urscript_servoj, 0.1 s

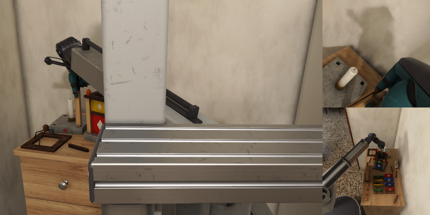R joints -37 101 246 -25 -74 45, 727 437 1129, -1 1 -100, 99 -12 -1, 0, tips 16 34 122, 16 63 122, 7 33 70, -8 29 64, -17 31 56. Torso joints 693. Base. Camera -491 160 1492, 94 -6 -33, -5 -100 3
servoj([-0.6510, 1.7614, 0.246, -0.4420, -1.2954, 0.7940])
rq_move(255)
set_thumb([0.016, 0.034, 0.122])
set_index([0.016, 0.063, 0.122])
set_middle([0.007, 0.033, 0.070])
set_ring([-0.008, 0.029, 0.064])
set_little([-0.017, 0.031, 0.056])
set_torso([0.693])
set_base([0.000, 0.000, 0.0000])

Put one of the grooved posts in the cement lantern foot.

servoj([-0.6508, 1.7541, 0.245, -0.4428, -1.2884, 0.7971])
set_thumb([0.017, 0.046, 0.118])
set_index([0.017, 0.052, 0.119])
set_little([-0.017, 0.031, 0.057])
